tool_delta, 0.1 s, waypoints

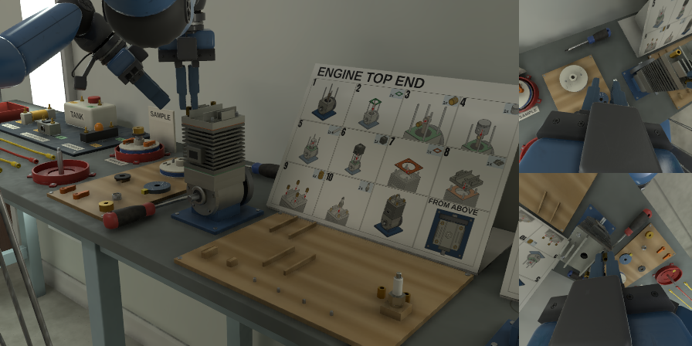R -126 202 1012, 0 100 0, -99 0 -17, 9. L -199 226 1155, 65 74 15, 23 0 -97, 24. Base. Camera 415, 0 31 95, 100 0 0

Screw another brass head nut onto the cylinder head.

R501500499500500501491 L500500500500499499500 B500500500
